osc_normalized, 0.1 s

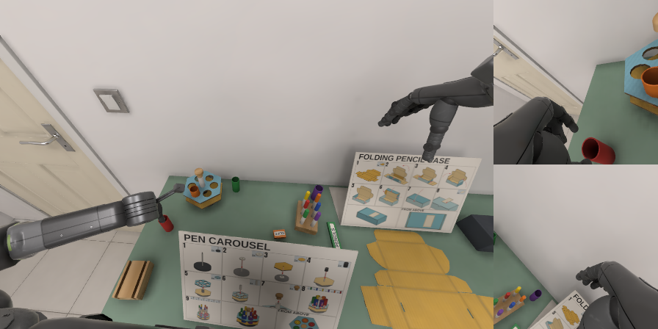R 403 -300 459, 0 0 -100, 97 26 0, 96, tips 15 -12 123, 21 106 124, 4 106 125, -13 107 122, -28 104 102. L 354 344 113, 1 0 -100, -70 -71 0, 26, tips 15 -19 124, 15 -75 125, 6 -44 74, -10 -41 66, -22 -39 59. Base. Head 5 46. Camera 70 7 691, 69 6 -72, 9 -100 0

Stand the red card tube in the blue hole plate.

[0.003, -0.002, -0.001, 0.000, 0.000, 0.000, -1.00, 0.000, 0.000, 0.000, 0.000, 0.000, 0.000, 0.000, 0.000, 0.000, 0.000, 0.000, 0.000, 0.000, 0.000, 0.000, -0.001, -0.001, -0.008, 0.000, 0.000, 0.000, 0.46, 0.000, 0.000, 0.000, 0.000, 0.000, 0.000, 0.000, 0.000, 0.000, 0.000, 0.000, 0.000, 0.000, 0.000, 0.000, 0.000, 0.000, 0.000, 0.000, 0.000]
